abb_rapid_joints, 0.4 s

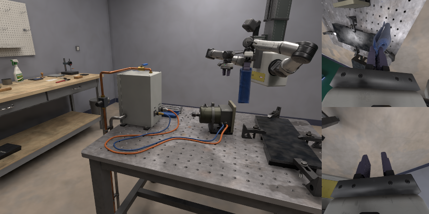R joints 104 38 -87 137 -74 90 66, 320 -115 173, 0 0 -100, 55 -83 0, 30. L joints 131 61 -105 126 100 -107 29, 399 323 280, 20 32 -93, -48 -79 -37, 6. Torso joints 282. Base. Camera 1168 1546 443, -14 -94 -31, -99 15 0
T_ROB_R: MoveAbsJ [103.9,38.3,-86.5,137.3,-73.7,90.0,65.9], vmax, fine, tool0;
T_ROB_R: g_MoveTo 30.2;
T_ROB_L: MoveAbsJ [131.4,60.8,-104.9,126.4,99.6,-107.1,29.3], vmax, fine, tool0;
T_ROB_L: g_MoveTo 6.0;
Set_torso [282.1];
Set_base [0.0,0.0,0.0];

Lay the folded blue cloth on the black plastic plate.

T_ROB_R: MoveAbsJ [103.9,38.3,-86.5,137.1,-73.8,90.1,65.7], vmax, fine, tool0;
T_ROB_L: MoveAbsJ [131.4,60.6,-104.9,126.2,99.4,-107.1,29.2], vmax, fine, tool0;
T_ROB_L: g_MoveTo 0.4;
Set_base [-78.2,42.7,-0.1];
